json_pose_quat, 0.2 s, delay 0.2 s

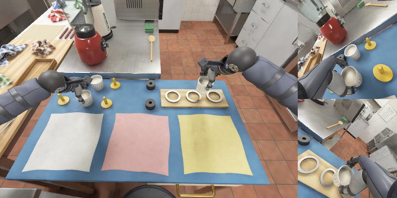R 578 -257 987, 0 0 -100, 100 0 0, 60, tips 15 10 125, 24 84 125, 6 85 125, -10 43 56, -22 42 51. L 553 312 919, 0 0 -100, -99 -17 0, 59, tips 16 -10 125, 24 -84 125, 6 -85 125, -10 -43 56, -22 -42 51. Base. Head 0 52. Camera 126 0 1437, 62 0 -79, 0 -100 0
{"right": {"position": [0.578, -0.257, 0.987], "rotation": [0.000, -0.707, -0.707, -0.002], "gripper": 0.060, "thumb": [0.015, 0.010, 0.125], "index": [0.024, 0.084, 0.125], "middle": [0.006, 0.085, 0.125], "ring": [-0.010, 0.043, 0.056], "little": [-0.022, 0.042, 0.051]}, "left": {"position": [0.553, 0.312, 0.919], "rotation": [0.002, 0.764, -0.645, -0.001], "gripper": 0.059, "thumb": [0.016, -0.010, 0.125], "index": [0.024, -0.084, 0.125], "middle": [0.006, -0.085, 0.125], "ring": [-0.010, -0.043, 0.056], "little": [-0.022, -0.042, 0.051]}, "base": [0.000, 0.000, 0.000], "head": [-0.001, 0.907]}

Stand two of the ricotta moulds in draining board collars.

{"right": {"position": [0.576, -0.312, 0.980], "rotation": [-0.002, -0.731, -0.682, 0.000], "gripper": 0.045, "thumb": [0.015, 0.019, 0.124], "index": [0.024, 0.079, 0.125], "middle": [0.006, 0.080, 0.125]}, "left": {"gripper": 0.044, "thumb": [0.017, -0.019, 0.125], "index": [0.024, -0.079, 0.125], "middle": [0.006, -0.080, 0.125], "ring": [-0.011, -0.042, 0.056]}, "head": [-0.001, 0.904]}
